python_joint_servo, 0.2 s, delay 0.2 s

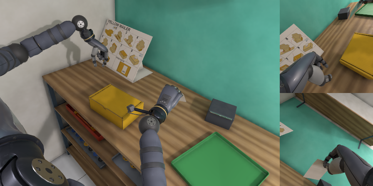R joints 32 30 -44 106 -39 -37 75, 663 -108 1014, 87 16 -46, 46 9 89, 0, tips 14 45 122, 17 52 125, 6 45 62, -10 43 56, -22 42 51. L joints 63 51 -44 81 79 -84 0, 596 324 989, -23 -9 -97, -89 41 18, 13, tips 15 -27 125, 15 -66 126, 6 -44 74, -10 -41 66, -22 -39 60. Torso joints 677. Base. Camera 88 -434 1501, 59 53 -61, 70 -71 6
right.servo_j([0.563, 0.528, -0.769, 1.850, -0.674, -0.650, 1.302])
right.gripper.move(0.000)
right.move_thumb(0.014, 0.045, 0.122)
right.move_index(0.017, 0.052, 0.125)
right.move_middle(0.006, 0.045, 0.062)
right.move_ring(-0.010, 0.043, 0.056)
right.move_little(-0.022, 0.042, 0.051)
left.servo_j([1.100, 0.896, -0.760, 1.412, 1.384, -1.471, -0.005])
left.gripper.move(0.013)
left.move_thumb(0.015, -0.027, 0.125)
left.move_index(0.015, -0.066, 0.126)
left.move_middle(0.006, -0.044, 0.074)
left.move_ring(-0.010, -0.041, 0.066)
left.move_little(-0.022, -0.039, 0.060)
torso.move(0.677)
base.move(0.000, 0.000, 0.000)

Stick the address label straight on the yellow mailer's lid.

right.servo_j([0.499, 0.331, -0.873, 1.933, -0.835, -0.858, 1.210])
right.move_thumb(0.021, 0.078, 0.102)
right.move_index(0.026, 0.012, 0.097)
right.move_ring(-0.011, 0.043, 0.056)
left.servo_j([1.101, 0.895, -0.760, 1.412, 1.384, -1.472, -0.005])
left.move_thumb(0.015, -0.026, 0.125)
left.move_index(0.015, -0.067, 0.126)
left.move_little(-0.021, -0.039, 0.060)
